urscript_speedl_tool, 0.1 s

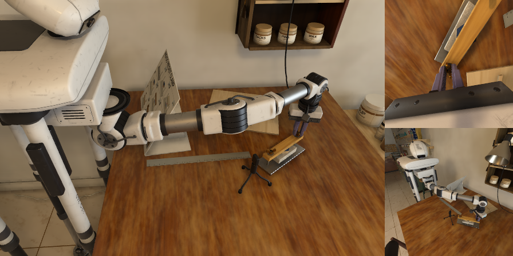R 425 724 833, -1 100 1, -99 -1 17, 15. Base. Camera 1616, 0 65 76, 100 0 0

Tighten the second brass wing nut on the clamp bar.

speedl(in_tool([0.000, 0.000, 0.000, 0.01, -0.02, 0.33]), a=5)
rq_move(147)
set_base([0.000, 0.000, 0.00])
